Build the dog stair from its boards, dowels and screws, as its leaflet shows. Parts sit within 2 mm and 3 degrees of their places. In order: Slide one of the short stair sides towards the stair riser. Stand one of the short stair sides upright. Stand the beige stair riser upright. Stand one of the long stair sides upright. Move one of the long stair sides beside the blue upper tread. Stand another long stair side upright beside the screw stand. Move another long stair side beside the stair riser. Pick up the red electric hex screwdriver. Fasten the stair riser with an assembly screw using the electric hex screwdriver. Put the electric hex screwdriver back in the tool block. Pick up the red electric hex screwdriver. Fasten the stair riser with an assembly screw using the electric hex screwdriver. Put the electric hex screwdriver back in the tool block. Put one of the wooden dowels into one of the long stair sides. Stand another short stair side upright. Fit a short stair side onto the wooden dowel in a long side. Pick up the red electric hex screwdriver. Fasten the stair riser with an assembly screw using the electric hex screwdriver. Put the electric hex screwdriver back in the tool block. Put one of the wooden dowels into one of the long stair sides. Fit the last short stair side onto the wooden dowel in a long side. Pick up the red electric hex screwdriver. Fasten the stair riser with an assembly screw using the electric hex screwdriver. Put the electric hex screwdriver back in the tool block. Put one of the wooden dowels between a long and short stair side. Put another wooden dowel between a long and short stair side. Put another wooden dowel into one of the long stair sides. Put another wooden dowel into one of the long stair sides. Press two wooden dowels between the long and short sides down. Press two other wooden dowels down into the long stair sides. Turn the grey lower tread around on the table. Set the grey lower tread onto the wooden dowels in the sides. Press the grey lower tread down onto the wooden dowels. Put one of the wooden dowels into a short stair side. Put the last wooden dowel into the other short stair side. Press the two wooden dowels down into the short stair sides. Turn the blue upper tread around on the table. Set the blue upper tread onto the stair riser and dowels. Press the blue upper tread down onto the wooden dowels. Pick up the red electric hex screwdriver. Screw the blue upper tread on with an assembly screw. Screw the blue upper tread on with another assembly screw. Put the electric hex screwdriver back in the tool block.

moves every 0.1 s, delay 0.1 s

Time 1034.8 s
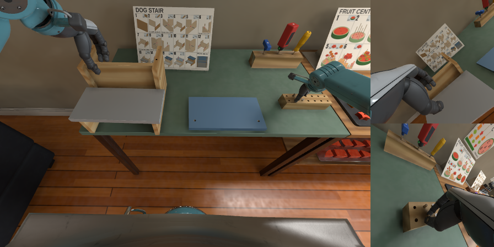C556 R634627371500600500571500570000t515538624i517555625m507544566e616557283 L446561342500600500499500400040t514481624i521426626m504426625e393552285

R500483500
R500471500i502489496m500501498
R500462500
R500453500
R500447500
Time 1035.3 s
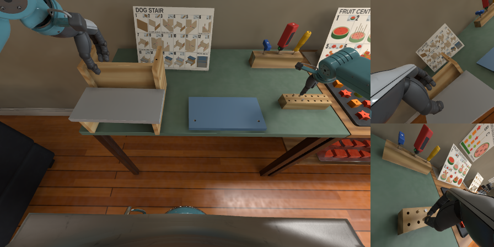C556 R634613371500600500571500570000t515537624i517555625m507545563e620553282 L446561342500600500499500400040t514481624i521426626m504426625e393552285

R500444500
R499444500e505476499
R500444500e503475501
R500445500
R500449500
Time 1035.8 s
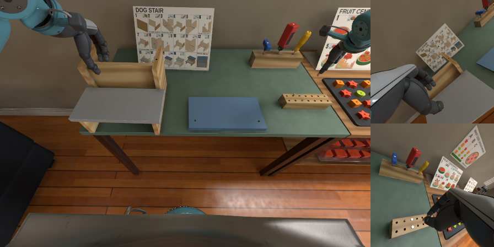C556 R634581371500600500571500570000t515537624i517555625m507545563e623539280 L446561342500600500499500400040t514481624i521426626m504426625e393552285

R500455500
R500464500
R500472500t503511497
R500484500
R500495500500500499500
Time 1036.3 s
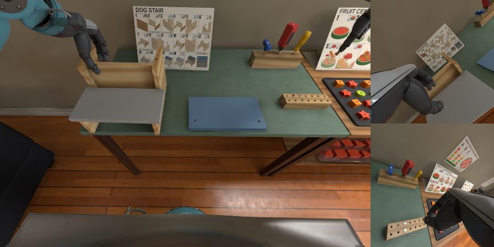C556 R634564371499600500571500570000t516537624i517555625m507545563e622533282 L446561342500600500499500400040t514481624i521426626m504426625e393552285

R500500500
hold
hold
B502502504
B507506514
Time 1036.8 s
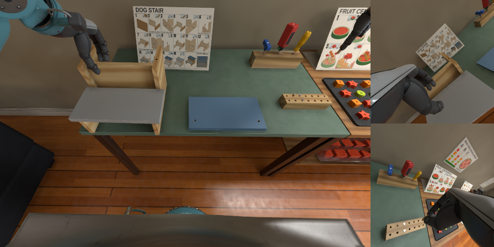C556 R634564371500600500571500570000t516537624i517555625m507545563e622533282 L446561342500600500499500400040t514481624i521426626m504426625e393552285

B514511529
B521516545
B527521557
B531524565
B533526569
